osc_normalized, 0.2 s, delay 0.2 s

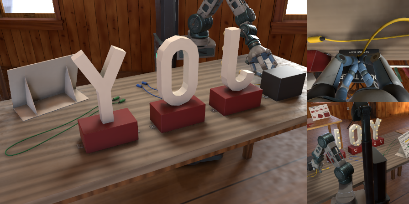R 216 -633 59, 14 -75 -65, 78 -32 53, 2, tips 0 -13 157, 18 0 158, 0 8 154, -8 0 154. Base. Camera -520 -1785 599, 13 87 -47, 99 -16 -3

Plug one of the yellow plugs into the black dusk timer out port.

[0.000, -0.011, 0.001, 0.000, 0.000, 0.000, 1.00, 0.000, 0.000, 0.000, 0.000, 0.000, 0.000, 0.000, 0.000, 0.000, 0.000, 0.000, 0.000, 0.000, 0.000, 0.000]
